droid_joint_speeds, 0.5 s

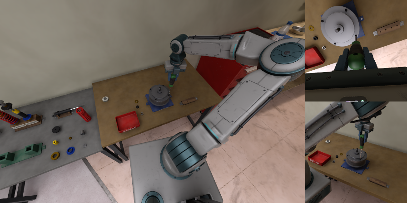R joints 73 50 86 115 -55 69 -138, 487 -100 273, 4 0 -100, -12 -99 -1, 31. Torso joints 596. Base. Head -12 55. Camera -7 134 796, 55 -12 -82, -22 -98 0

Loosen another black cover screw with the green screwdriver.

[0.01, 0.17, 0.11, -0.02, -0.09, 0.13, -0.83, 0.81, 0.000, 0.000, 0.000, 0.000, 0.00, 0.00]
